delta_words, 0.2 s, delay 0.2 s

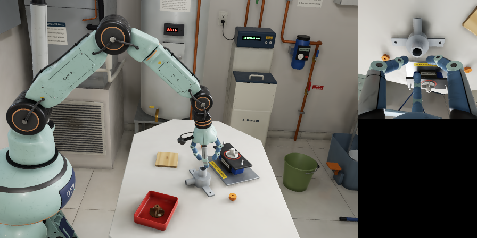R 140 703 1063, 17 98 4, 11 -6 99, 44, tips 0 -30 146, 26 15 146, -26 15 147. Base. Camera 807, 2 45 89, 100 -5 0

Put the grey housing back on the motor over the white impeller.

R left 11 down 5 near 9 tipnear 1 tipleft 5 open 1t500500500i500500500m499501500 B500500500
